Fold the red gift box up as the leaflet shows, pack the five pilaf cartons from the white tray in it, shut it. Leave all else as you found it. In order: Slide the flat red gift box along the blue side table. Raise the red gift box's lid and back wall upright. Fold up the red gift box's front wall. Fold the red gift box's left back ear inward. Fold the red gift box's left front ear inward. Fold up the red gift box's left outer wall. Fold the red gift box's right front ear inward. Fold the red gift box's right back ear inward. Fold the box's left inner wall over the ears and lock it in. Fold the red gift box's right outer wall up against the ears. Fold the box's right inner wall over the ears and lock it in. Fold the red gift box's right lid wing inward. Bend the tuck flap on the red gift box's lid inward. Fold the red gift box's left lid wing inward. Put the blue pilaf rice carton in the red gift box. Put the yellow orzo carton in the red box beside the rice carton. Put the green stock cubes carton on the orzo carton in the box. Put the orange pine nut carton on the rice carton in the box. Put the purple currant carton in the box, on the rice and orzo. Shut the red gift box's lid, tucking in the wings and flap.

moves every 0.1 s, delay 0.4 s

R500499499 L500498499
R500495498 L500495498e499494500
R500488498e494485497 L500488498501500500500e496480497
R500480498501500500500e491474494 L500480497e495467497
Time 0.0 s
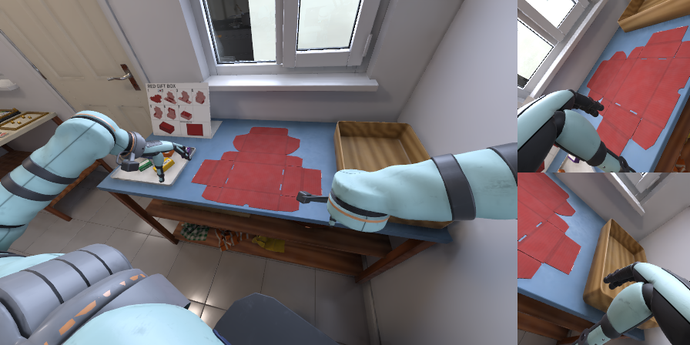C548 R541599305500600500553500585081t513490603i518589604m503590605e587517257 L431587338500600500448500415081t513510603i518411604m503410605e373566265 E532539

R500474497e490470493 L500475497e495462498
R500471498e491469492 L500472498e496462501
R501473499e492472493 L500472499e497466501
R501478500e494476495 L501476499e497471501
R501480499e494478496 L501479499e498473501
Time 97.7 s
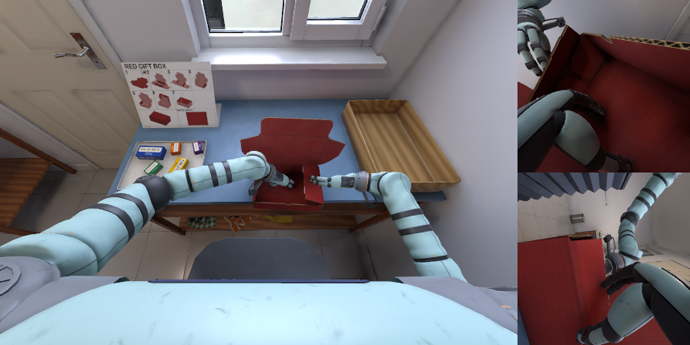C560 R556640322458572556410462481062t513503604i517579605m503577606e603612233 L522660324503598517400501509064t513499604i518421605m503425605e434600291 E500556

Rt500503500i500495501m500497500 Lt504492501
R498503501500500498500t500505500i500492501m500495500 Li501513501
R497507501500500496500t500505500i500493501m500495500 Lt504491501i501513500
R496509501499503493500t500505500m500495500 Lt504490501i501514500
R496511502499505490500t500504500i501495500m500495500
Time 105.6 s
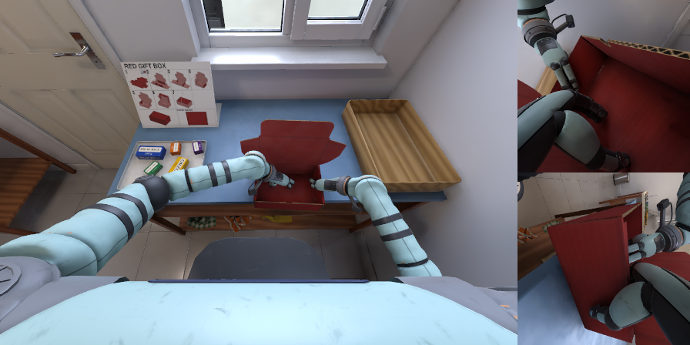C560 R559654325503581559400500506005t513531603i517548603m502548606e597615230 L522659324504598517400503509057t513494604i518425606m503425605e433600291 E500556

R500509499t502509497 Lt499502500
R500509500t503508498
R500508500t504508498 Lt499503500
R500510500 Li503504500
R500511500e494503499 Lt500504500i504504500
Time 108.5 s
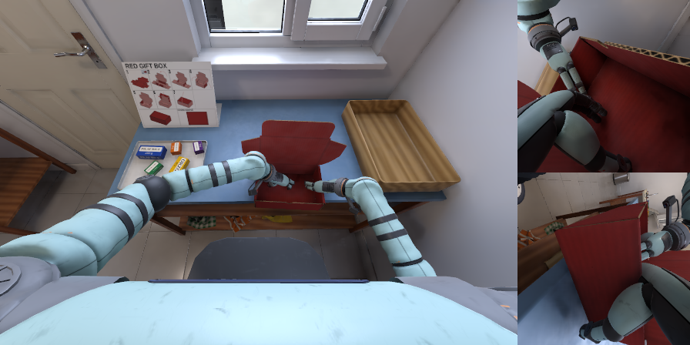C560 R559658325504582557400500507055t512506605i517575605m504573606e596616232 L522660324504598517400502509062t513499604i518424605m503425605e434600292 E500556

hold
R502506501
R502500501 Lt502496500
R502489499 Li501506501
R501475495 Lt502495501
R501464489
R501460485500500501500e514490490
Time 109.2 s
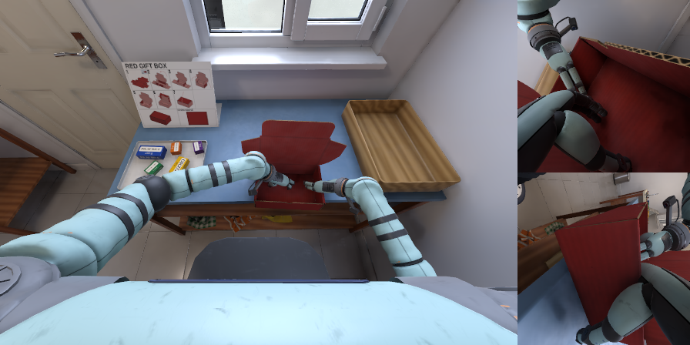C560 R559657325504582557400500507060t512503605i517576606m504576605e596616231 L522659324504598517400502509062t513498604i518424606m503425605e434600292 E500556

R507465487497501503500e516488492
R514473491494502507500e520486496 Lt501495500
R522482496492503510500e521484499 Li500505500
R527489500489504512500e520484502
R529491504488505513500
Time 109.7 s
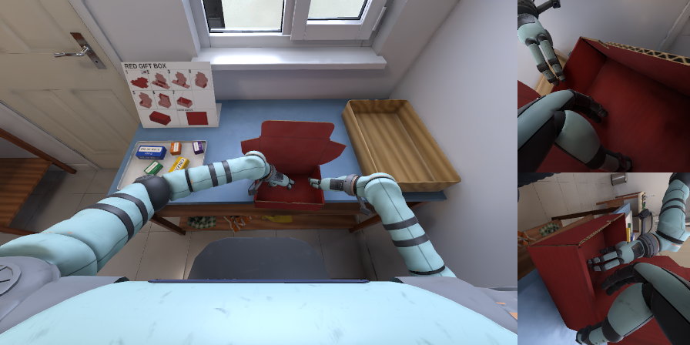C560 R559641320503581558400499507060t512503605i517576606m504576605e602613228 L522659324503598517400502509060t513498605i518425606m503425605e434600292 E500556

R528492507488505514500
R525493512489505514500
R523494517489506513500 Lt501494500
R521495520488505513500
R519495521488505513500
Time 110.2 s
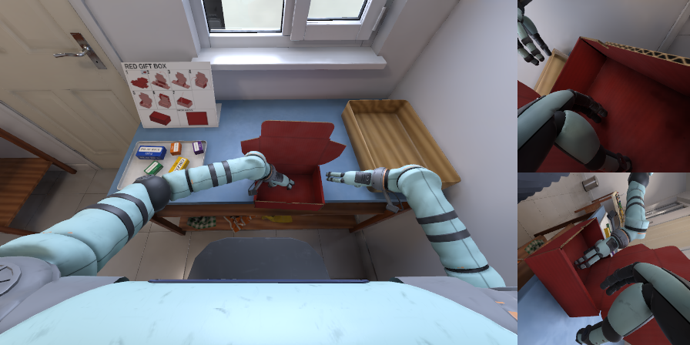C560 R572633318489590543403480516060t513503605i517576606m504576605e612604228 L522660324503598517400502509061t513498604i518425605m503425605e434600292 E500556

R518495524489505512500
R516496528491504510500
R506497531494503507500
R494498532497502503500
R483499521 Li500504501
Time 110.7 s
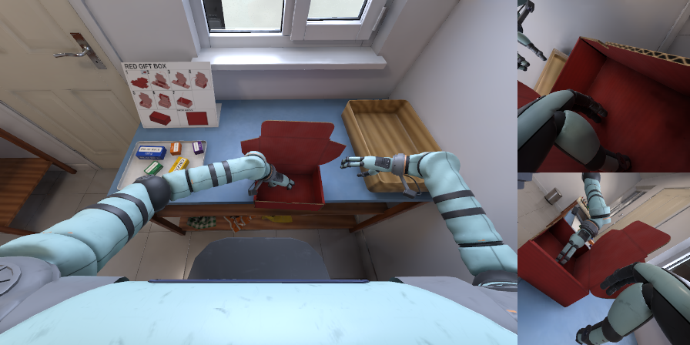C560 R583630327468592525413461531060t513503605i517576606m504576605e617599238 L522660324503598517400502509059t513496604i518425605m503425605e434600292 E500556

R476499505 Lt500497501
R481500488 Lt500498501i500503501
R489501474 Lt500499501
R493503469 Li500503500
R493505469 Lt500501500
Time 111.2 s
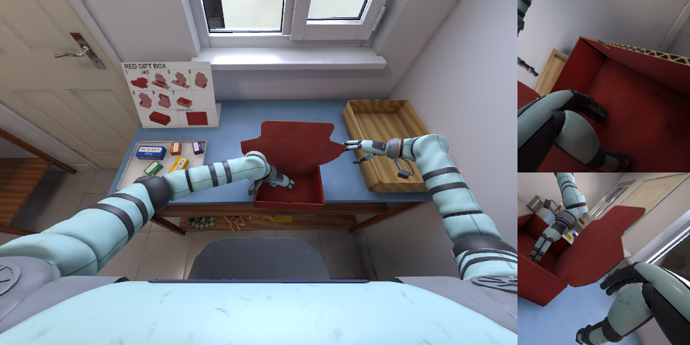C560 R581629340461590518418456538060t512503605i517576606m504576605e615598254 L522660324503599517400502509057t513494604i518425605m503425605e434600291 E500556

R487503474i501500500 Li500502500
R479499483
R472495494 Lt500501500
R470492503i503501500 Lt500502500i500501501
R479493506
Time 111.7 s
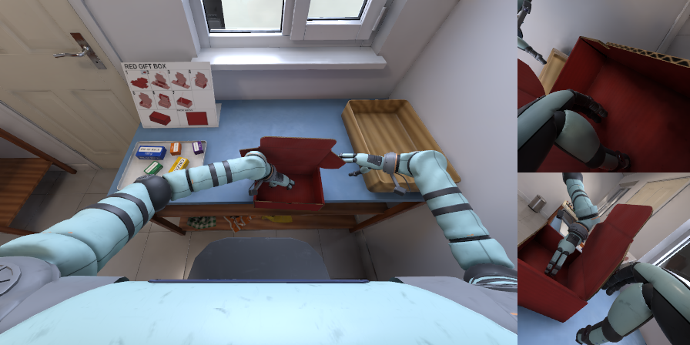C560 R575631326461590519418457538061t513503605i516576605m504576605e616600241 L522660324503599517400501509057t513495605i518426605m503425605e433600292 E500556

R492496504
R511499499i500501500 Lt500503500i500500501
R528501495i499500500m501504500
R530502494m500502500 Lt500504500
R524501495 Li501499500
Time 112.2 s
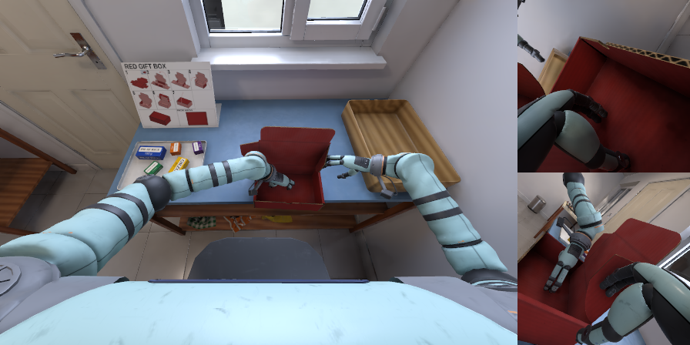C560 R564629324461590519418457538059t512503605i519575606m503573605e614602239 L522660324503599517400501509057t513495605i518426605m503425605e434600292 E500556

R514500497m500499500 Lt501505500
R505499500 Lt501506499
hold
Lt501506499i501498500
R499500501
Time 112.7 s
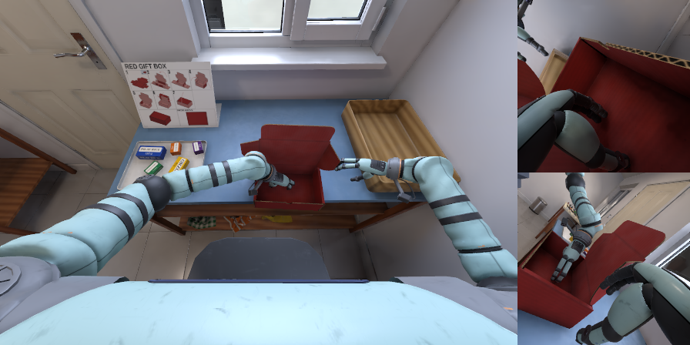C560 R576629322461590519418456538061t512503605i518575606m504576605e617599236 L522660324503598517400502509057t512495605i517426606m503425605e434600292 E500556

R498500498e498503497 L497506502
R497500493499501499500e498503492 L497500501
R495501486499501497500 L497490501t500501500
R493501480500501495500 L497478500501499500500t499498500i500501500
R489501479500501494500 L492468495500499496500t499497501i499501500
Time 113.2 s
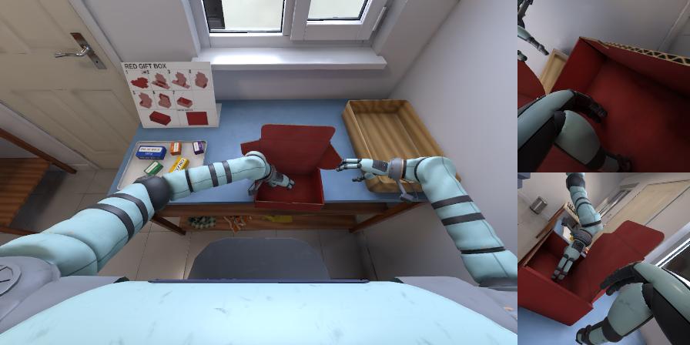C560 R577629321461590519418457538060t512503605i518575606m504575606e618599235 L522660324503598517400502509062t513498604i518424605m503425605e434600292 E500556

R486501481499500494500 L485463492500498491500
R482502488499501495500 L478462491499497486500
R477503495499501495500 L473462490498496483500t500499500
R475503499499501495500 L467465490498496482500
R475503500500501495500 L462469491498496482500
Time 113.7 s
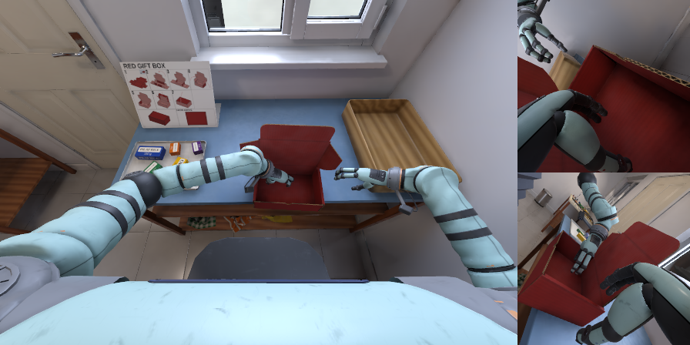C560 R573631312468593519416464540060t512503605i518575606m504575606e617598226 L519649322506598517400505508062t513498604i518424605m503425605e428597292 E500556

R475503500500501495500 L464474493497495482500
R475503500499501494500 L468478496497494482500
R475503501499501494500 L475482499496494483500
R476504503499501495500e488512514 L480485501494493484500e486507473
R477505505499501495500 L483485502494493484500
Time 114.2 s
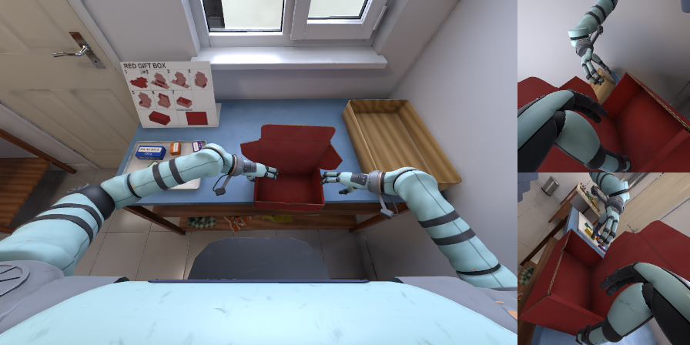C560 R561633310478596518413473542060t512503605i518575606m504575606e617600226 L503631318535592516406535500060t513497605i518424605m503424605e404595282 E500556

R477506507500501495500 L484485502494493483500
R477506507500501494500 L485485502494492483500
R478506507499501494500 L485485502494492483500
R481508507499501495500 L485485502494493484500
R483511507500501495500 L486485502494493484500
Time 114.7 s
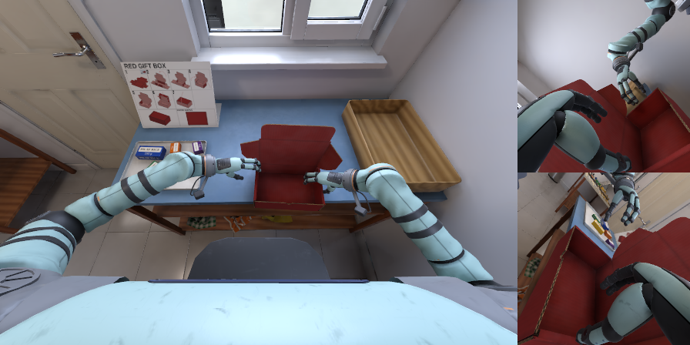C560 R549636313489598516412483544060t512503605i518575606m504575606e612605234 L492622318559579514422561484060t513497605i518424605m503424605e392597267 E500556

R487515506500501495500 L490485504494492484500
R490518506500501495500 L495486508494492484500
R493522506499501495500e483510505 L502488513494493484500
R494525505499500496500 L507489516494493484500
R496526503500500497500 L509489518494492484500
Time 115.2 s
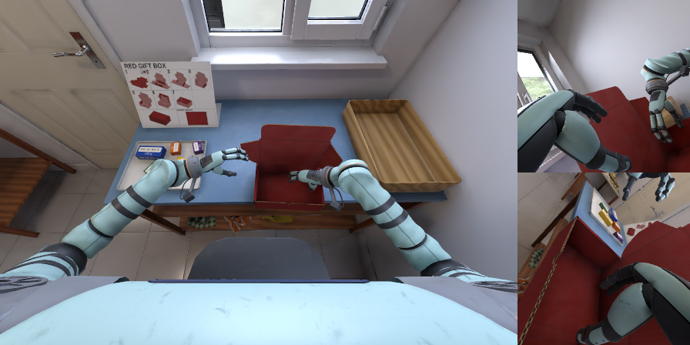C560 R538642317500599515412493546060t512503605i518575606m504575606e604611244 L485613320579559515448578466060t513497605i518424605m503424605e393605252 E500556

R498525501 L510489519494492484500
R500520499 L511488518494493485500
R501513498 L513488519495493486500
R500507499 L520491518496494489500e539512505
L528494516498496493500
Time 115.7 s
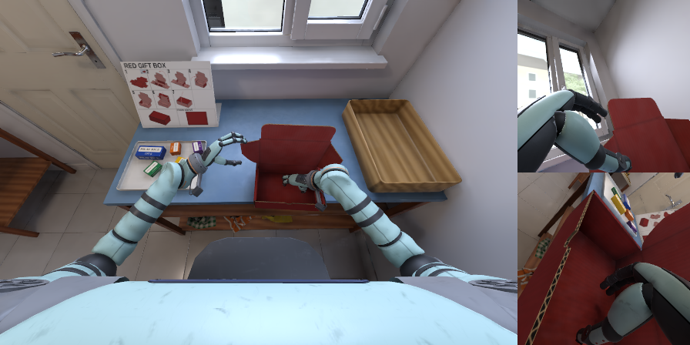C560 R535655320507599514412500547060t513503605i518575606m504575606e596615246 L488606329591536522479585451060t513497605i518424605m503424605e405615247 E500556

Ri501501500 L531497511501498497500
L529500504505500501500e522502509
Rt502501500 L520501499511502503500e515501506
Ri502501500 L509502495515503505500
Ri502502500 L503502495516503506500
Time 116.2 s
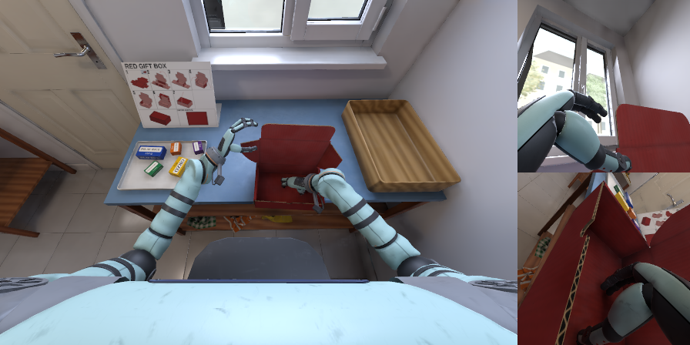C560 R535659321506599515412499547060t512502604i517575605m504575606e594616246 L499602339594518529501583444060t513497605i518424605m503424605e425621251 E500556

L502501495517503505500
L502501495517503505500
Rt502502500 L501500495517503506500
L500500495517502507500
Ri502502501 L499500495517502507500
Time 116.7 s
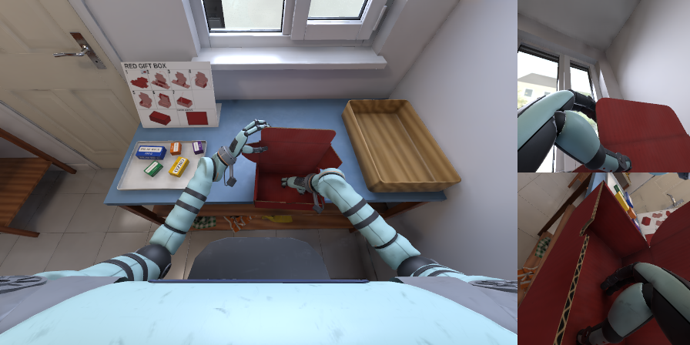C560 R535659321506599515412499547061t512502604i517575605m504575606e594616246 L506603338594518529493594466060t513497605i517424605m503424605e433622254 E500556

L498499496517502507500i501501500
L498499496517501508500t496500500
Rt502502501 L498500495517501508500t494499500i502501500
Ri502503500 L497501495517501508500e490496507
L497502495517501509500e489496506
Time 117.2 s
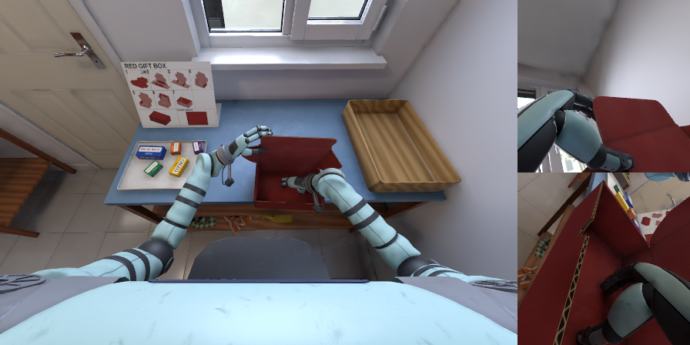C560 R535659321506599515412498547061t512502604i517575605m504575606e594616246 L506603335593519531481598498061t517497605i517424605m503424605e434621257 E500556

Rt503502501 L497504494517501509500t490501499i503500500
L498510493515500508500t489502499
Rt503502500 L498516491512498507500t488503499
R501507499t501502500i501501500 L499525493508497505500t487505499
Rt501506500i500498500m500498500 L500532498504497503500t489504499i502504501
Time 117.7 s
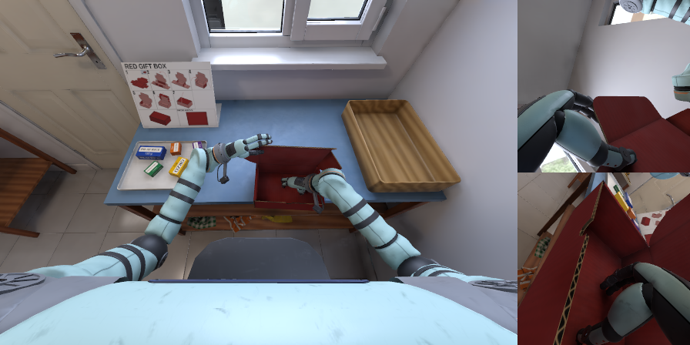C560 R535659321506599515412498547060t512503605i517575606m504575606e594616246 L505605332591522535467590528058t521495605i517425605m503424605e430620260 E500556

Rt501509500i500495500m500497499 L500527503501498501500t492504499
Rt501508500 L500518505t499502500i501511503
Rt502506500i501495500m500499500 L496506502t502500500i501514503
Rt502505500i502496500m500501500 L489494497t504500500m502508500
Rt502503500i502497500 L477489495t505499500i501520503m502510500
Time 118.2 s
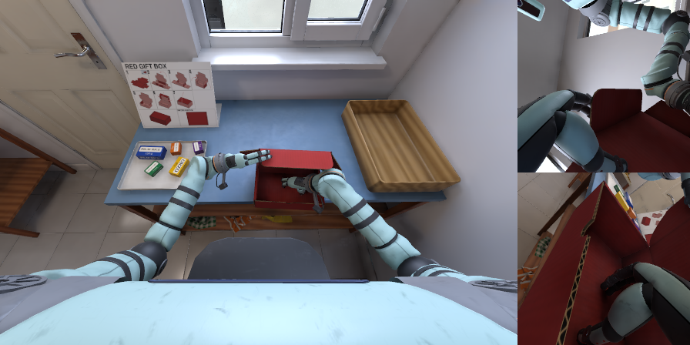C560 R535660321507599515412499547059t511503605i517575605m504575605e594616246 L503616329588524541460582540066t507497604i519415604m503422605e431621256 E500556

Rt502502500m500502500 L465489494t504499501i501519502m502508500
Ri501498500 L466493494i500518500m500501500
Rt501502501i501499501 L474496496i500512499m500498500
L486498499t501500500i499496499
Rt501502501 L496499500i499490500
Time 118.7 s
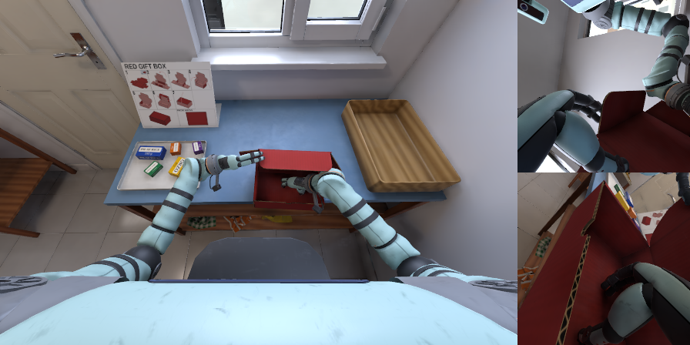C560 R535660321507599515412499547059t512503604i517576605m504574605e594616246 L496614327588524541459582539062t511497604i519421605m503425605e427621253 E500556

Rt501502500 Li499490500
hold
Rt501503500i501499500
Rt501502500
hold
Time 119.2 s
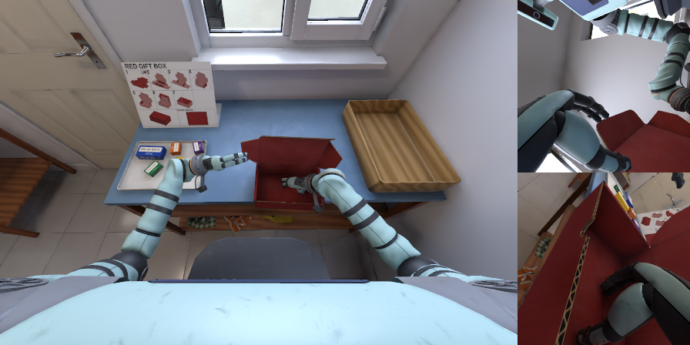C560 R535659321506599515412499547060t512503605i517575605m504575605e594616246 L487613325588525541459582539058t512497605i518428605m504425605e420620250 E500556

Ri501500500 L501500502
hold
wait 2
L497500501498499502500
Rt501501500 L493500503495498504500
L488501505491496507500
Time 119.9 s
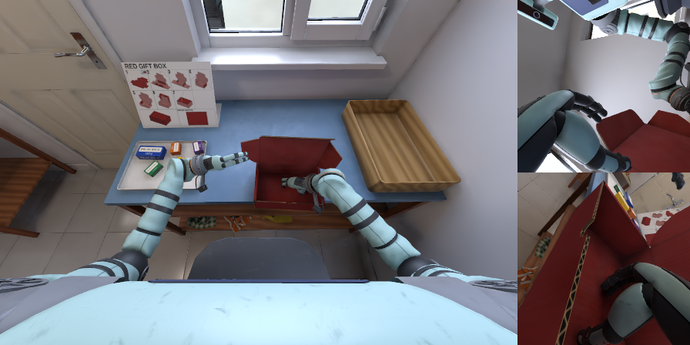C560 R535660321506599515412499547060t512502604i517575605m504575605e594616246 L487613326588524541459582539060t512497604i518425605m504425605e420620250 E500556

L484502506489496510500
L482503506488496511500
L482503507487495511500
L485505507486495511500
L489507507486495511500
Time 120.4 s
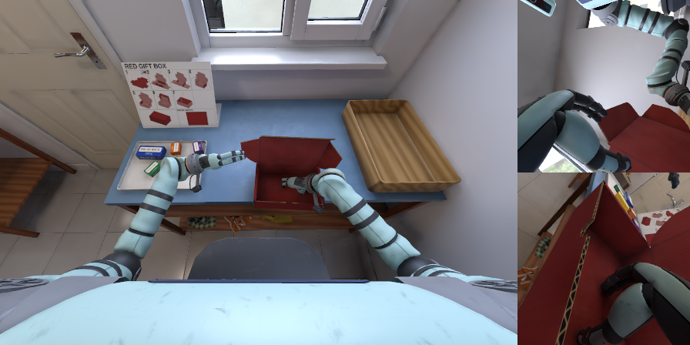C560 R535660321506599515412499547060t512502604i517575605m504575605e594616246 L483614327584536542450582529060t512497604i518425605m504425605e416619250 E500556

L493510506487495511500
L496512505487496511500
L497512506487496512500
L498513507487495512500
L498513507487495511500
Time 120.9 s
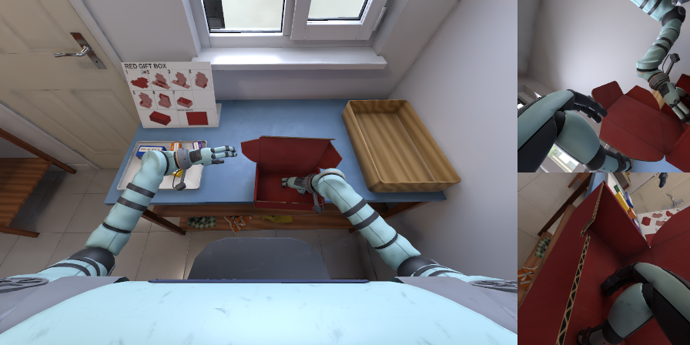C560 R535660321506599515412499547060t511502604i517575605m504575605e594616246 L474618331570562536432573504060t512497604i518425605m504425605e404613251 E500556

L498512507487495511500
L498510512488496510500
L499508518490496508500
L505505524494498506500
L513502527497499503500
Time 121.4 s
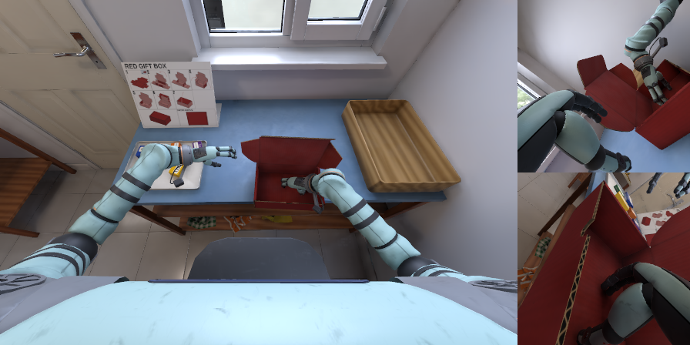C560 R535660321506599515412499547060t511502604i517575605m504575605e594616246 L472627334551583523419556481060t512497604i518425605m504425605e396606258 E500556

L520500516
L522499500
L516499484e502508492
L509501473
L506504468
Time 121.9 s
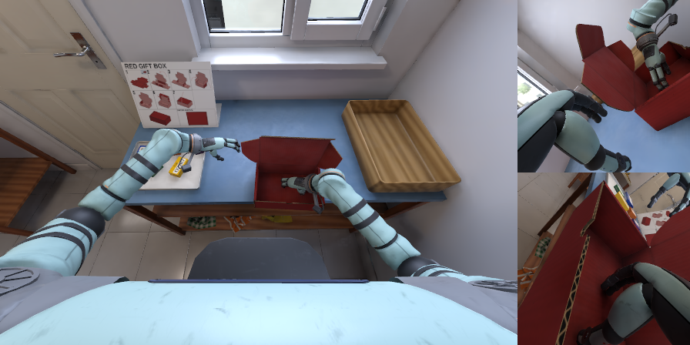C560 R535660321506599515412499547060t512502604i517575605m504575605e594616245 L475631344541590514415543471060t512497604i518425605m504425605e399601271 E500556

L507505469
L514501476
L522496485
L528493494
L528492501i502498500
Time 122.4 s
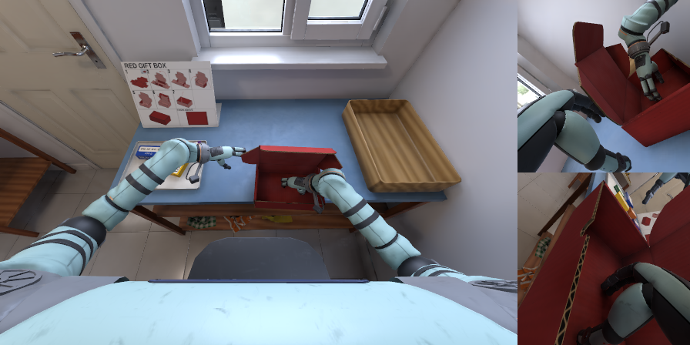C560 R535659320506599515412499547060t512502604i517575605m504575605e595616245 L482632333541590514415543471060t512497604i517424605m504425605e399604267 E500556

L517494503i502497500
L502497502
L483499499m500496500
L470501497
L470501496i499500500m500499500
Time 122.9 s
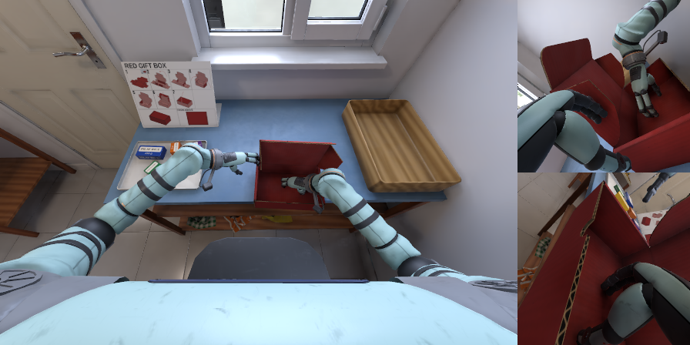C560 R535659321506599515412499547060t512502604i517575605m504575605e595616245 L493630328541590514415543471058t513497604i518425605m503427605e403606266 E500556

L478500497e488496488
L489499499
L497499500
hold
hold
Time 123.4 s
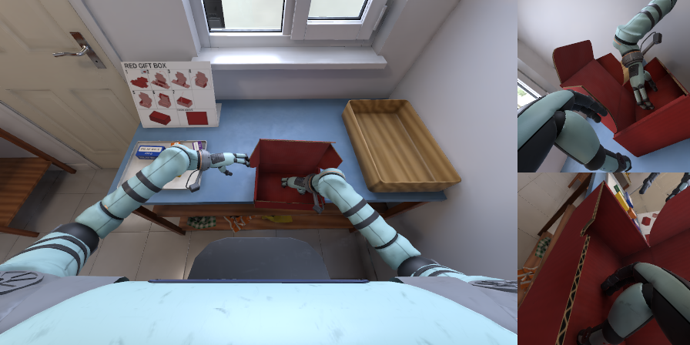C560 R535659321506599515412499547060t511502604i517575605m504575605e595616246 L482630327541590514415544471060t513497604i518424605m503424605e397604263 E500556

R502502500 L492498504499497501500t500503500i500497500m500498500
R501499500 L481498508497494501500t500508500i500492500m500492500
R500494502502498498500 L468497513496490501500t500512499i500489499m500488500
R498491503504495497500 L457496516494487502500
R495492505507491497500m500501500 L452495517493485502500i500495499m500494500
